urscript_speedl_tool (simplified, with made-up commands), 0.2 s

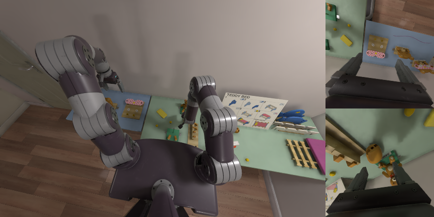R 206 812 401, 17 85 50, -84 -14 52, 71. L -305 529 456, 0 100 0, -99 0 14, 94. Base. Camera 912, 0 86 51, 100 0 0

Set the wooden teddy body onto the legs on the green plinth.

right: speedl(in_tool([-0.015, -0.011, 0.056, 0.38, -0.59, -0.47]), a=5)
right: rq_move(63)
left: speedl(in_tool([-0.001, 0.002, 0.001, 0.00, 0.00, 0.00]), a=5)
left: rq_move(0)
set_base([0.000, 0.000, 0.00])
